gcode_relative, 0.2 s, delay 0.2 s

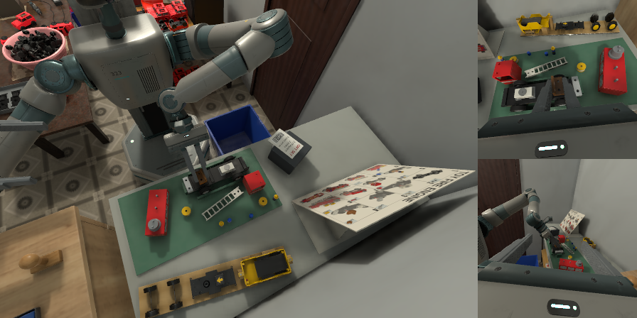R 464 -269 1094, 30 94 -13, 95 -31 -3, 128. L 596 63 877, 69 -3 -72, -4 -100 0, 26. Base. Camera 866 8 1556, -36 27 -90, 46 88 8

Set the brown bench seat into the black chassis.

T2 G91 G1 X0.3 Y-0.3 Z-5.4 A0.0 B0.0 C0.0 S1.4
